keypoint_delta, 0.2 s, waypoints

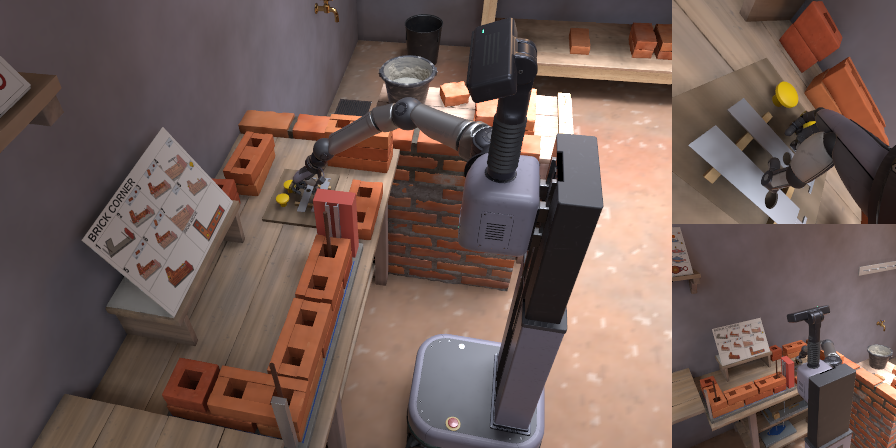R -185 1313 1397, 13 99 -3, -97 13 21, 24, tips 13 14 90, 14 64 91, 6 36 62, -8 34 56. Base. Camera 1344, -5 72 69, 100 7 0

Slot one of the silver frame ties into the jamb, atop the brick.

R499472499496501501505500499t500500501i500500500m500500500r500500499 B500500500
